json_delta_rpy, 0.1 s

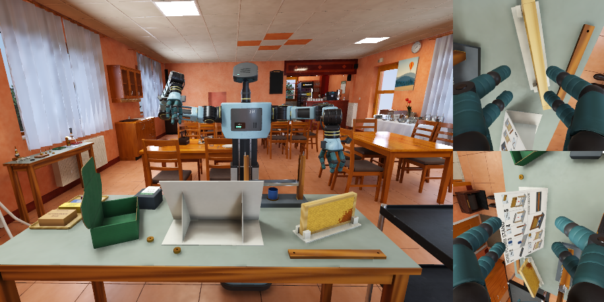R 423 -377 488, 44 0 -90, -90 1 -44, 63, tips 19 -40 131, 19 39 131, -19 39 131, -19 -39 131. L 582 345 280, 4 6 -100, 98 19 5, 42, tips 18 29 131, 19 -29 131, -19 -29 131, -19 29 131. Base. Camera 1513 -88 590, -97 -3 -24, -3 100 -2

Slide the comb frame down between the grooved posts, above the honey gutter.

{"right": {"position": {"x": 0.1, "y": -0.5, "z": -0.1}}, "left": {"position": {"x": 7.2, "y": -1.4, "z": -15.3}, "rotation": {"roll": -0.4, "pitch": 0.5, "yaw": 2.4}, "grip": 0.38}}
